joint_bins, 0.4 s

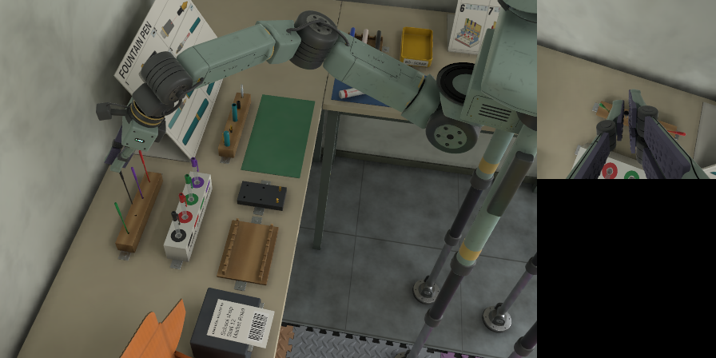R joints 3 110 -83 68 -93 79 38, 837 391 1002, 46 25 -85, 50 -87 1, 5. Torso joints 570. Camera 273 958 1865, 24 -58 -78, -93 -38 0

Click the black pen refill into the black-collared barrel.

125 132 168 138 116 163 132 0 129
